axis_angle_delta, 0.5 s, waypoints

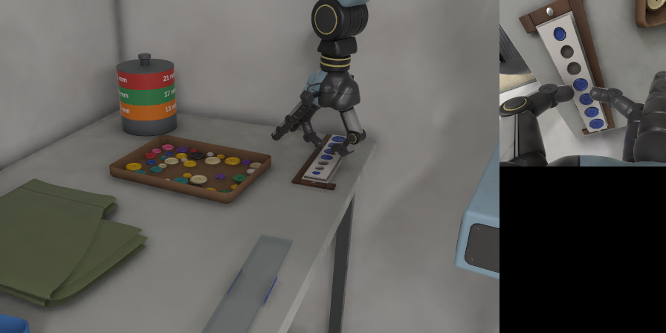R 509 -165 33, 4 -1 -100, 97 -22 4, 23, tips 0 -25 158, 30 116 165, 0 21 161, -30 119 162. Base. Camera 107 836 479, 46 -78 -42, -86 -51 0

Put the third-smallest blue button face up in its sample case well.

position: 4.6 5.4 5.8; rotation: -0.20 -0.98 -0.06 15.3; gripper: 6.2; thumb: 0.0 -2.1 1.4; index: 0.0 0.9 -0.7; middle: 0.0 2.0 1.0; ring: 0.0 0.5 -0.5
